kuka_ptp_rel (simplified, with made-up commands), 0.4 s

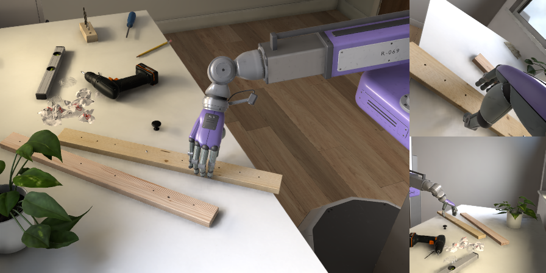R joints -75 81 124 36 -68 -76, 112 636 32, 0 0 -100, -77 63 0, 63, tips 15 9 122, 21 86 123, 4 87 123, -13 87 119, -28 87 105. Torso joints 578. Camera -674 1044 842, 69 -34 -63, -41 -91 5

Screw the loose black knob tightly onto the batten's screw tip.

PTP_REL {A1 3.74, A2 3.69, A3 10.2, A4 -2.22, A5 0.66, A6 7.99}
GRIP(47.3)
SET_thumb({thumb_x 0.0, thumb_y 9.1, thumb_z -0.2})
SET_index({index_x -0.1, index_y -10.1, index_z 0.0})
SET_middle({middle_x 0.0, middle_y -8.7, middle_z -0.2})
SET_ring({ring_x 0.0, ring_y -9.5, ring_z 0.0})
SET_little({little_x -0.1, little_y -8.6, little_z 1.9})
